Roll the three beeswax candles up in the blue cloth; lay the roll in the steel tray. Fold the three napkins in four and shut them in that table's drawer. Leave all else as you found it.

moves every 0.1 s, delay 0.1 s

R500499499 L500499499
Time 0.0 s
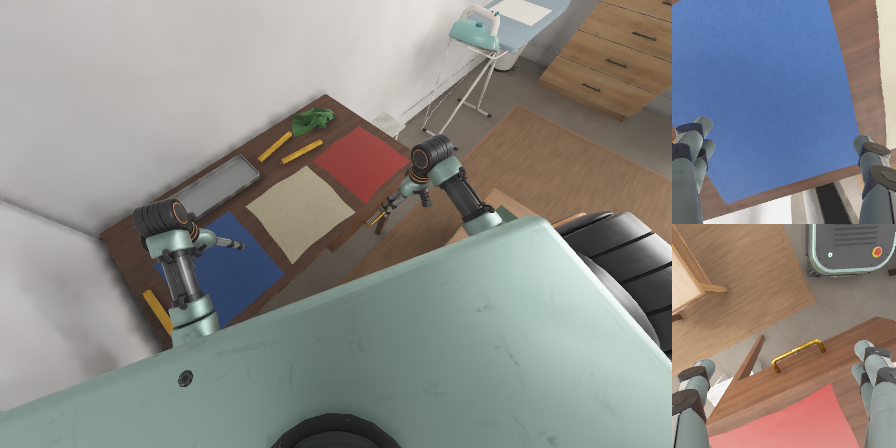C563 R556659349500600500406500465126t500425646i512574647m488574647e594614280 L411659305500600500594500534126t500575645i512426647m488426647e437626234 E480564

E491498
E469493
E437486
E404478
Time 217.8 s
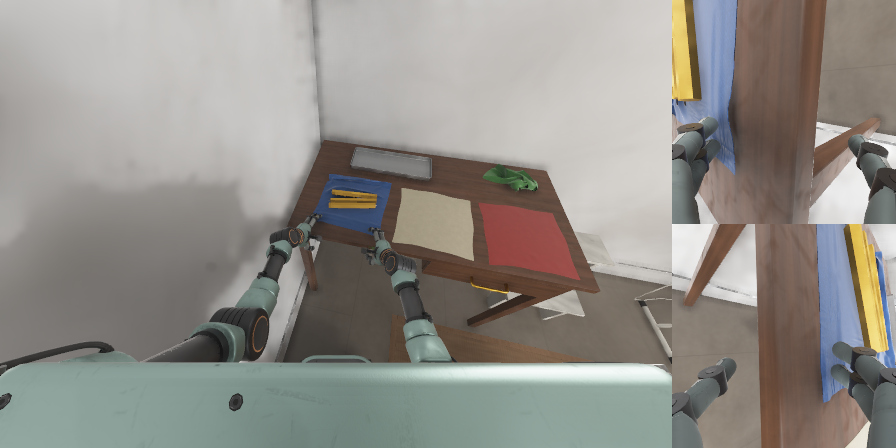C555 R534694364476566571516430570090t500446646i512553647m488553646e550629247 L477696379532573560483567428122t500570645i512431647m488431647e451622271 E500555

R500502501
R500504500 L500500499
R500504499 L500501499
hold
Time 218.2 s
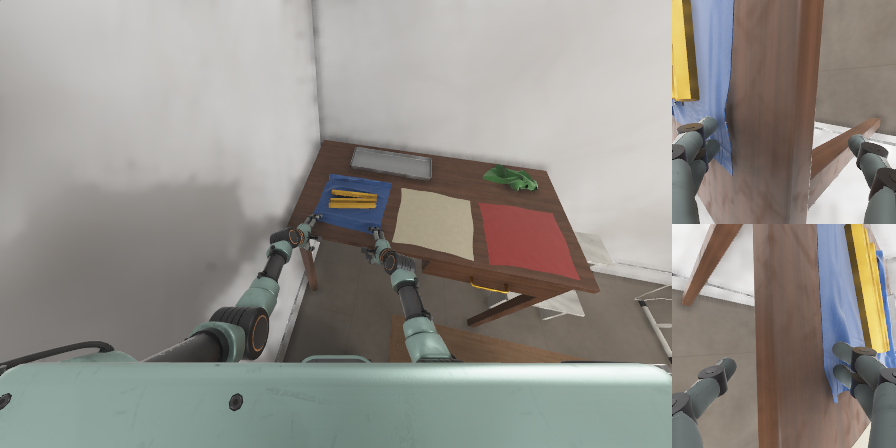C554 R534694365476565572516430569092t500446646i512553647m488556646e551628249 L477696379532573560483567428123t500570645i512431647m488430646e451622272 E500555

Rm500496501
Rm500495502 L500501500m500502501
Rm500494502
R499502499 Lm500503501
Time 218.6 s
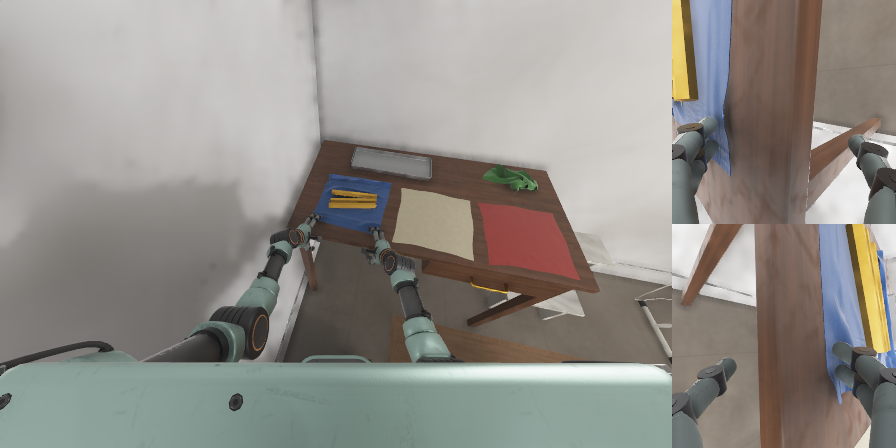C554 R534695365476565572516430569092t500446646i512553647m488557646e551628249 L477697380532573561483567428123t500570645i512431647m488429646e451621272 E500555

Rm500492501 L501500499m500504501
Rm500491501 L501501499m500505502
Rm500490501
Rm500490501 Lm500506502
Rm500489501 Lm500507502
Lm500508502
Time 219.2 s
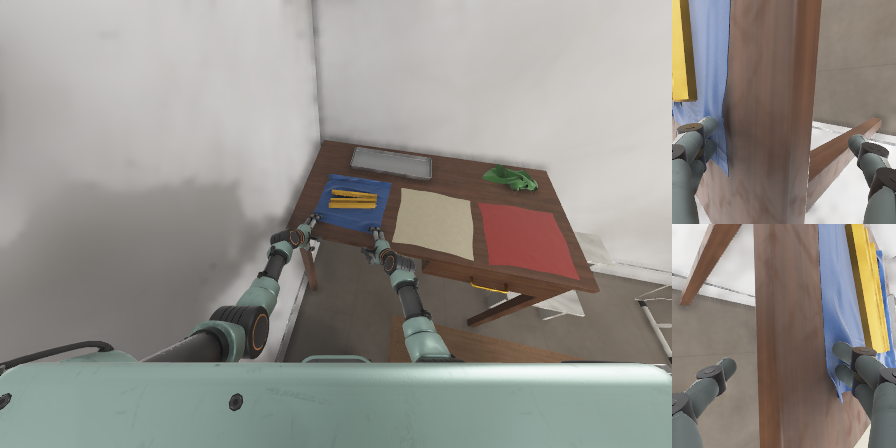C554 R534695366477565572516429569092t500446646i512553647m488556646e551628249 L477697380532572561483568428123t500570645i512431647m488429646e451621272 E500555

Rm500488501
Lm500508502
Rm500487501 Lm500509503
hold
Rm500486501 L500501498
R499502495 L499501496m500510503
R499502494 L499501494
R498503493m500486500 L499501493
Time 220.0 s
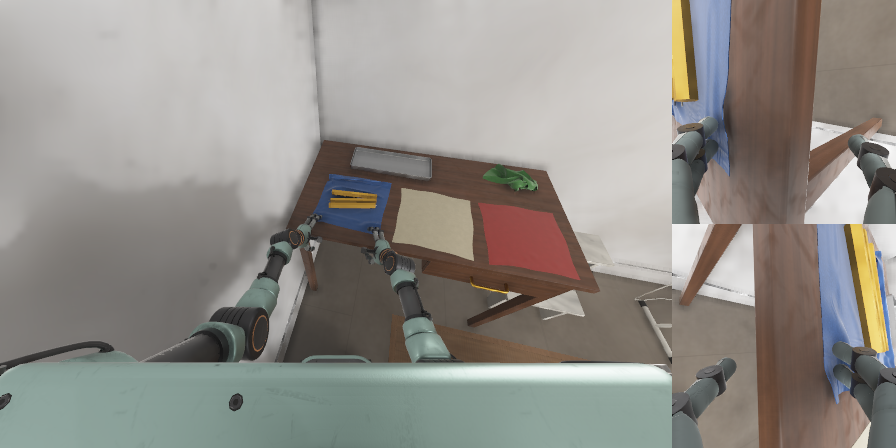C554 R533694365477565572516429569091t500446646i512553647m488554647e550628248 L477697379532572561483568428123t500570645i512431647m488429646e451622271 E500555

R498503492 L499501493m500510503
R499503492m500486500 L498501493m500511503
R499503492 L498501492
R498503492 L498502492
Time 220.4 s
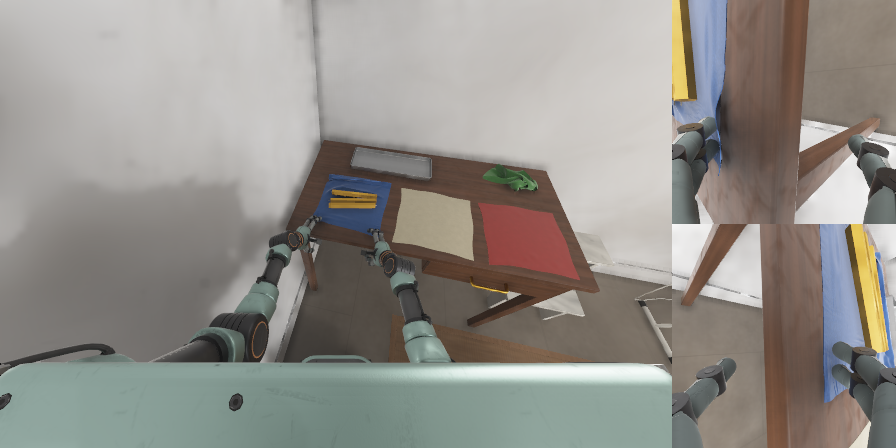C554 R533694363477565572516429569090t500446646i512553647m488553646e550629246 L476696377532572561483568428123t500570645i512431647m488430647e451623268 E500555

R498503491 L498502491
R498503491m500487501 L498502491
R498502491 L498501491
R498503491 L498501491m500511502
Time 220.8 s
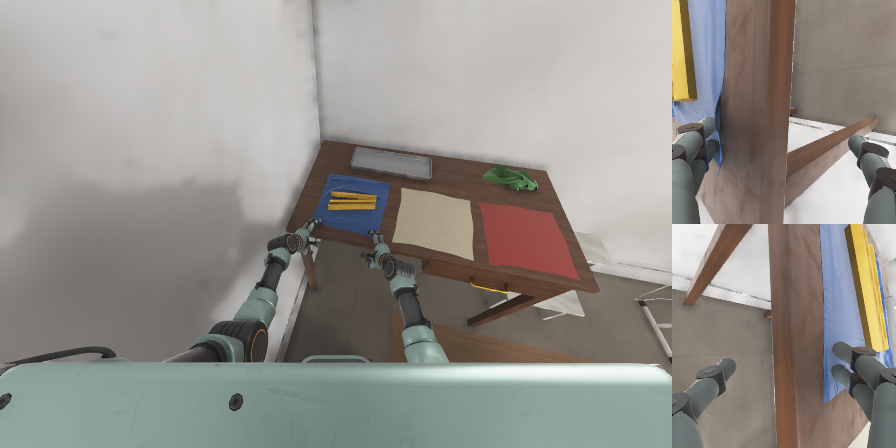C554 R533694360477565572516429569090t500446646i512553647m488552646e549629243 L476696373532572561483568428122t500570645i512431647m488430647e451624264 E500555

R498503491m500488501 L498501491
R498503491m500488501 L498502491
R498502491 L498502491
R498502491 L498501491m500510503
